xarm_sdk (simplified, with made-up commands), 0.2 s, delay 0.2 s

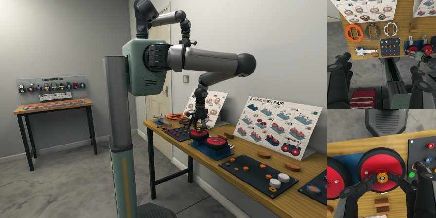R 354 -95 95, 0 5 -100, -11 99 5, 18, tips 0 -17 142, 23 78 145, 0 19 145, -23 77 145. L 430 225 529, 0 0 -100, 0 -100 0, 126, tips 0 76 145, 23 -74 147, 0 -74 147, -23 -74 147. Base. Camera -208 -980 495, 34 91 -24, 93 -36 -3
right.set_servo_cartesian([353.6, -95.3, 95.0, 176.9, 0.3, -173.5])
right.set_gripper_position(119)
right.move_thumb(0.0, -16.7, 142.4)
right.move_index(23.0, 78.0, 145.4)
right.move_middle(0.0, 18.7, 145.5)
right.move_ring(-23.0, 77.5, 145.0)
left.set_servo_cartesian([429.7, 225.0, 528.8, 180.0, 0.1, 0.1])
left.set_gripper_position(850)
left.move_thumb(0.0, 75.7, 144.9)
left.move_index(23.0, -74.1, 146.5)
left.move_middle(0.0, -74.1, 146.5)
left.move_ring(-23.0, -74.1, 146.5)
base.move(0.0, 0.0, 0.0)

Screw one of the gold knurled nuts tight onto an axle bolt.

right.set_servo_cartesian([354.1, -95.7, 95.6, 176.9, 0.3, -172.7])
right.set_gripper_position(138)
right.move_thumb(0.0, -18.5, 142.2)
right.move_index(23.0, 78.4, 145.0)
right.move_middle(0.0, 20.3, 146.0)
right.move_ring(-23.0, 77.1, 145.2)
left.set_servo_cartesian([431.3, 225.2, 528.3, 180.0, 0.1, 0.1])
base.move(0.1, 0.1, 0.0)
